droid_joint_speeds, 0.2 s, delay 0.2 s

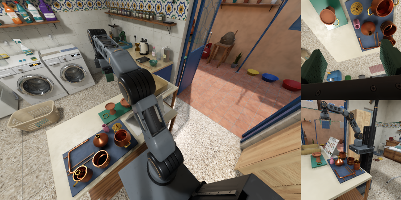R joints 1 28 56 5 98 95, 563 5 1293, -3 9 -100, -100 9 4, 94. Torso joints 584. Base. Camera 5 117 1613, 55 -42 -72, -61 -80 0

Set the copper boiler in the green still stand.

[-0.19, -0.36, 1.03, -0.03, -0.67, -0.44, 0.47, 0.000, 0.000, 0.000, 0.00]
